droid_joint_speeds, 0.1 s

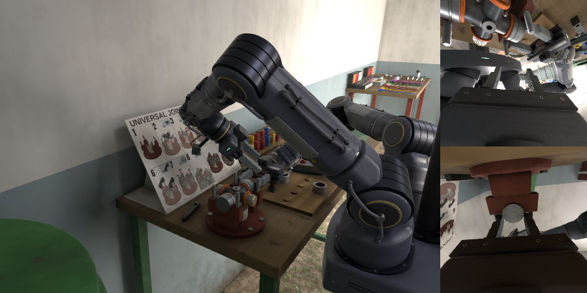R joints 39 77 48 107 37 33 39, 422 60 947, -1 100 -1, -100 -1 0, 44. L joints 17 40 32 91 2 81 46, 395 76 1024, -50 -52 -69, 53 -81 23, 54. Torso joints 533. Base. Camera -25 840 1375, 54 -77 -34, -82 -58 1

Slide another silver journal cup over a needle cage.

[0.00, 0.00, 0.00, 0.01, 0.00, -0.01, 0.00, 0.47, 0.00, 0.00, 0.00, 0.00, 0.00, 0.00, 0.00, 0.50, 0.000, 0.000, 0.000, 0.00]
